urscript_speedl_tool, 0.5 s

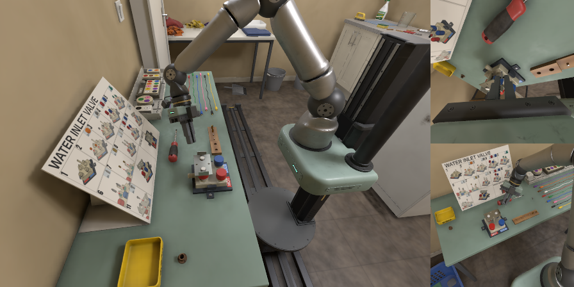R -73 460 528, 24 83 -51, 54 32 78, 8. Base. Camera 1379, 2 67 74, 100 -3 0

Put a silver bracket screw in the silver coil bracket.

speedl(in_tool([-0.079, -0.080, 0.030, 0.20, -0.95, 0.58]), a=5)
rq_move(254)
set_base([0.000, 0.000, 0.000])
